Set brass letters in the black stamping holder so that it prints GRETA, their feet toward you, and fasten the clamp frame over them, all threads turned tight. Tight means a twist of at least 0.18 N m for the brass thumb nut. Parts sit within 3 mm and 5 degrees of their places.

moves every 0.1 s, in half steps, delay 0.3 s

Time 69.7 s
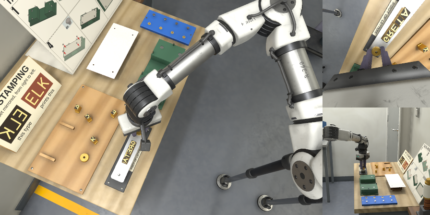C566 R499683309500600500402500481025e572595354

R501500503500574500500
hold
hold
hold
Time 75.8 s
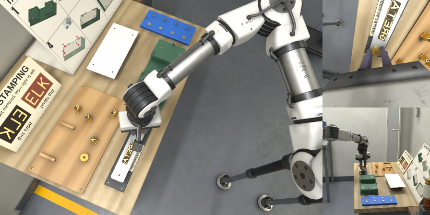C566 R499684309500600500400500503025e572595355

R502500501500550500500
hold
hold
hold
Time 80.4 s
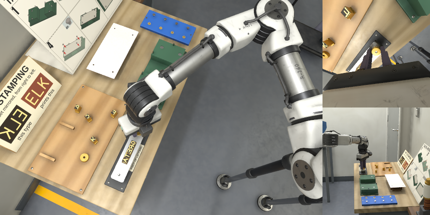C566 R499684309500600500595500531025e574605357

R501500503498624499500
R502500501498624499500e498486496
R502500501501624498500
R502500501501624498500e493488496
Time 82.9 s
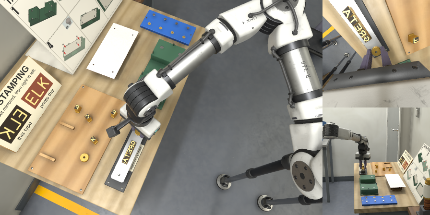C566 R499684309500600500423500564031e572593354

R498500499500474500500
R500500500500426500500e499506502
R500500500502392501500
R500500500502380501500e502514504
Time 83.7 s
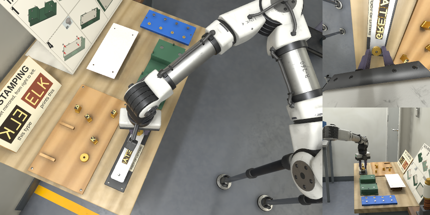C566 R499684309500600500402500479032e572597355

R500500500500378500500
R500500500500378500500e499510502
R500502500500378500500
R500500500502378501500e503506502
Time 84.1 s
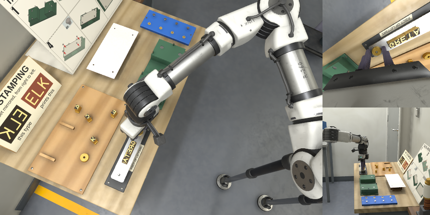C566 R499684309500600500456500410032e573600356

R500500500502378501500
R500500500500378500500e503504502
R500500500500380500500
R500500500500380500500e502506501
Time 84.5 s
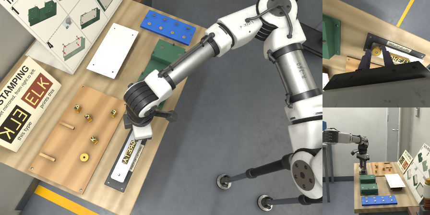C566 R499684309500600500543500410032e573602356

R500500500502378501500
R500500500502378501500e497510501
R500500500500378500500
R500500500500378500500e500502500
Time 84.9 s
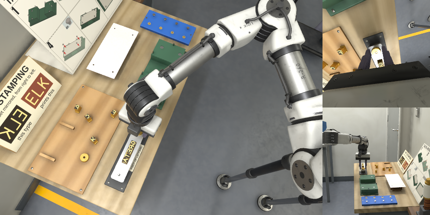C566 R499684309500600500597500476032e574604357

R500500500502378501500
R500500500502378501500e500504500
R500500500500378500500
R500500500500378500500e502506501
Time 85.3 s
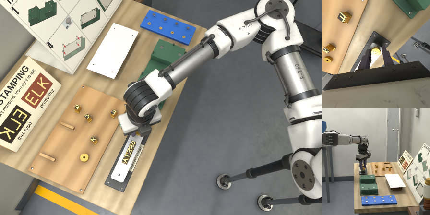C566 R499684309500600500579500561032e574605357

R500500500500378500500
R500500500502378501500e502500501
R500500500502406501468
R500500500500452500500
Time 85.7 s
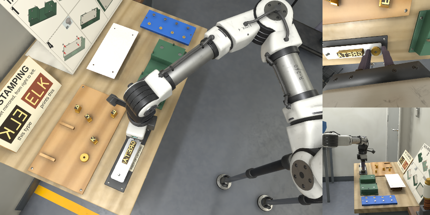C566 R499684309500600500501500600032e574607357

hold
hold
hold
hold
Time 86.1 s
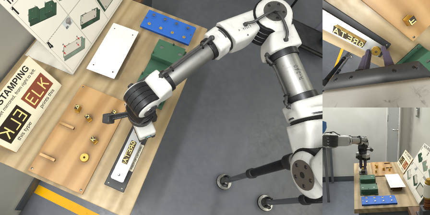C566 R499684309500600500459500591032e574607357

hold
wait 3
R500500500500548500500
R500500500500596500500e498494499
R499500502500616500500
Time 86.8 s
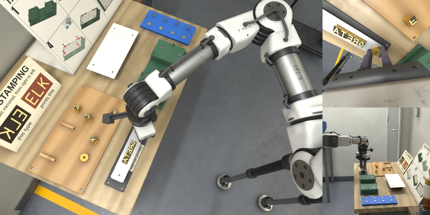C566 R499684309500600500459500591025e574607357

R499500502500616500500e497494498
R499500502500616500500e497494498
R499500502500616500500e497492498
R499500502500616500500e498492499
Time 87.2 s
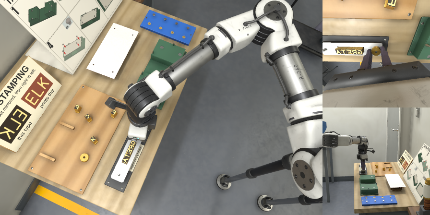C566 R499684309500600500534500594025e574606357

R501500503500618500500
R501500503500618500500e503490499
R501500503500618500500
R501500503500616500500e503488499
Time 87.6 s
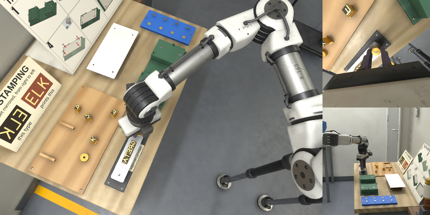C566 R499684309500600500593500536025e573605357

R501500503500616500500
R501500503500618500500e503488499
R501500503500618500500
R502500504498616499500e501488498
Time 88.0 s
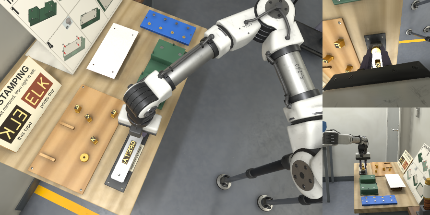C566 R499684309500600500588500453025e573603357

R503500502498616499500
R503500502499618497500e495490497
R502500501499618497500
R502500501500616500500e498486496
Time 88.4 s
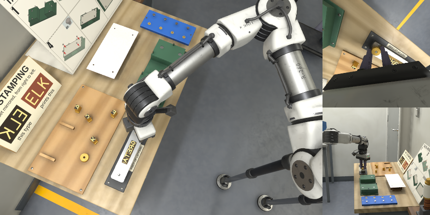C566 R499684309499600500522500402025e573601356

R502500501500616500500
R502500501498616499500e499486497
R502500501498618499500
R502500501500618500500e498486496
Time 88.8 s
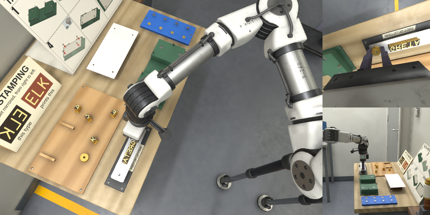C566 R499684309500600500441500420025e572599356

R502500501500618500500
R502500501500618500500e496486495
R500500500500610500500
R500500500500570500500e498488496
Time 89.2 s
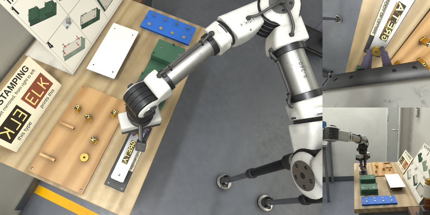C566 R499684309500600500402500482025e572597355

hold
R500500500499506502500
hold
R500500500500502500500
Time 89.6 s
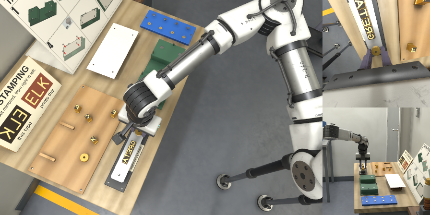C566 R499684309500600500409500542025e571595354

R500500500500502500510
hold
hold
hold
hold
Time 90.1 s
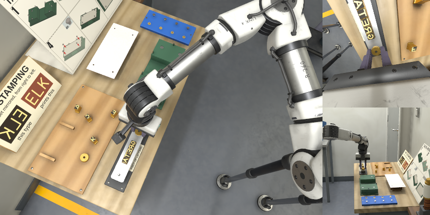C566 R499684309500600500410500543025e572595354

hold
R498470499502488501500
R493444496504474508500
R481444489510456517503
R467462485518440527500e511506505
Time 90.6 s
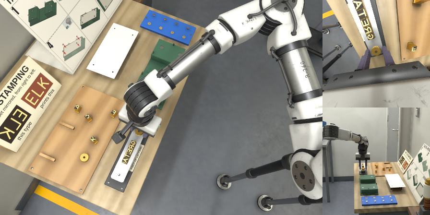C566 R499684309500600500410500543035e572594354

R457480481522430532500e504522508
R454492479525426531500e496512502
R449498475532416524500e478494493
R444500472538404516500e464486485
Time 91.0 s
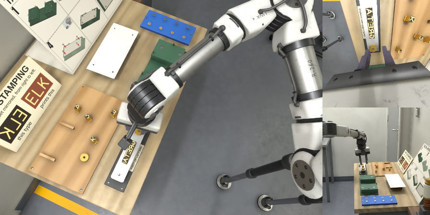C566 R495674307487599506402487514038e574592354

R442500471540396505500e455482481
R442498471541394496500e451506486
R444500472543392493500e450514485
R442500471542392492500e450498478
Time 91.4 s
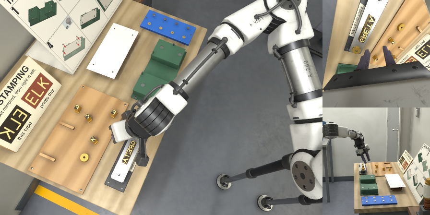C566 R483673301463592511423476442038e568591352

R441500473539394485500
R444500472533398476500
R451506476524410468500
R459514479516424462500
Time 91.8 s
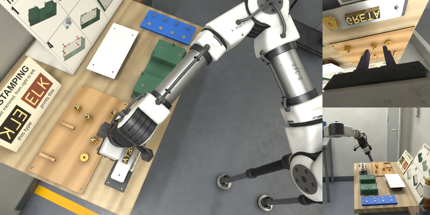C566 R471673295460591508489503401038e556591347

R468526483507434461500e429532462
R479538488501440462500e435540464
R489546495501448469500e450544471
R495548497501456481500e466538479
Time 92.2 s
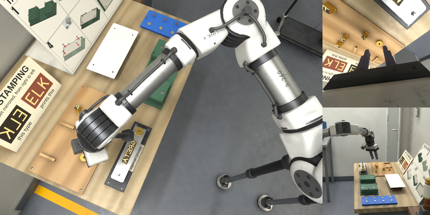C566 R461675290480598503551513415038e541596339

R498530499501474491500e482526490
R500510500e495508497
hold
hold
